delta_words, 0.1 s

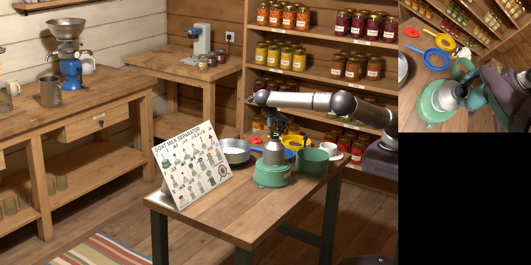R 359 935 2188, 0 100 0, 77 0 64, 31, tips 16 23 124, 24 69 126, 6 69 125, -10 43 56, -22 42 51. Base. Camera 1178, 0 39 92, 100 0 0

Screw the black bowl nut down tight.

R down 1 tipaway 0 open 2t500498500i500502500m500502500r500500500l500500500 B500500500
